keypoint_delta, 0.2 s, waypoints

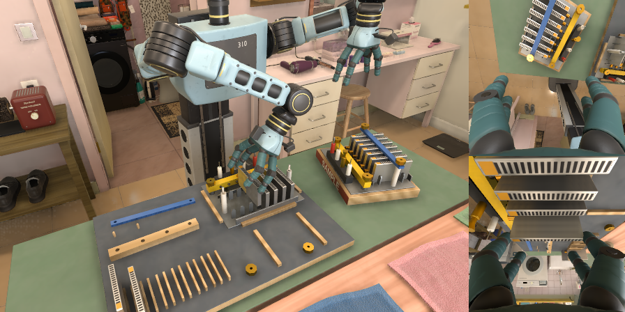R 14 480 633, -55 79 -27, 45 1 -90, 102, tips 18 -60 131, 19 59 131, -19 44 134, -19 -44 134. L 343 315 875, 0 100 0, -85 0 -53, 112, tips 19 66 131, 19 -66 131, -19 -66 131, -19 66 131. Base. Camera 607, -2 56 83, 100 3 0

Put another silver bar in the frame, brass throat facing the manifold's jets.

R500526500508502487494502515t500512502i500480503m500496500r500505500 L500500501500500499500500499 B501499500
